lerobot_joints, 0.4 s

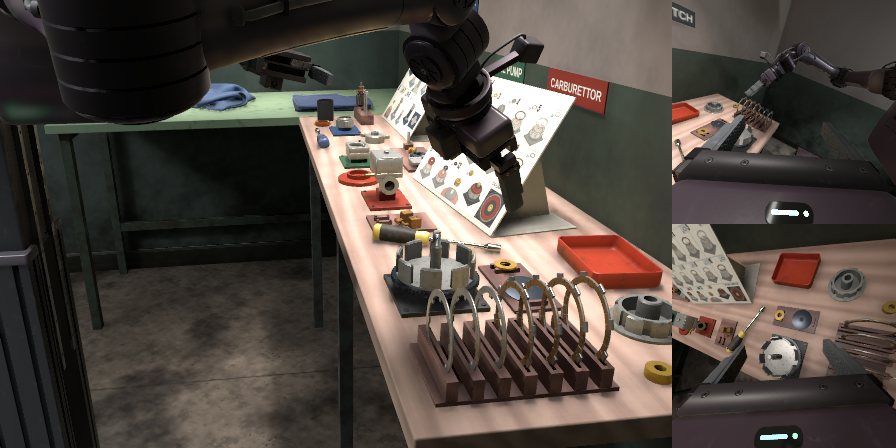R joints 63 67 -60 108 -61 -1 -70, 558 -209 175, 41 46 -79, 34 -88 -33, 110. L joints 28 100 -64 144 12 30 -104, 345 85 271, 27 -96 -7, -93 -28 25, 110. Torso joints 785. Base. Camera 283 -906 388, 12 93 -36, 99 -13 -1
{"right_j1.pos": 63.4, "right_j2.pos": 67.2, "right_j3.pos": -59.8, "right_j4.pos": 107.9, "right_j5.pos": -60.6, "right_j6.pos": -0.8, "right_j7.pos": -70.1, "right_grip.pos": 100, "left_j1.pos": 28.3, "left_j2.pos": 100.0, "left_j3.pos": -64.1, "left_j4.pos": 143.7, "left_j5.pos": 11.8, "left_j6.pos": 29.7, "left_j7.pos": -103.7, "left_grip.pos": 100, "t1.pos": 785.5, "forward.pos": 0.0, "left.pos": 0.0, "turn_left.pos": 0.0}

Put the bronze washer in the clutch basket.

{"right_j1.pos": 71.7, "right_j2.pos": 49.9, "right_j3.pos": -78.9, "right_j4.pos": 95.2, "right_j5.pos": -53.9, "right_j6.pos": -9.6, "right_j7.pos": -70.8, "right_grip.pos": 100, "left_j1.pos": 28.2, "left_j2.pos": 100.1, "left_j3.pos": -64.2, "left_j4.pos": 143.8, "left_j5.pos": 11.9, "left_j6.pos": 29.8, "left_j7.pos": -103.7, "left_grip.pos": 100, "t1.pos": 785.4, "forward.pos": 0.0, "left.pos": 0.1, "turn_left.pos": 0.0}
